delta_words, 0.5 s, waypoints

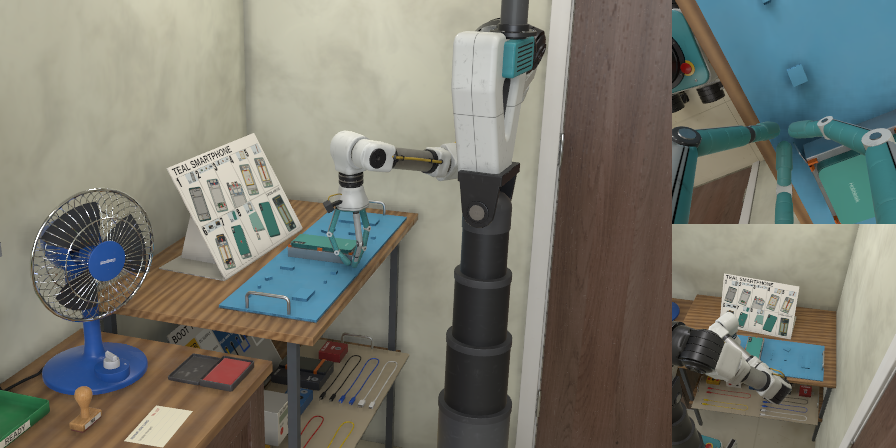R 46 781 2019, 3 100 6, -30 -4 95, 10, tips 0 -11 199, 10 6 198, -10 6 198. Base. Camera 809, 0 32 95, 100 -1 0

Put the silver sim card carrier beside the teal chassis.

R right 2 up 2 away 6 tipaway 3 cw 6 tipright 3 open 4t500498501i502501501m498500501 B500499500
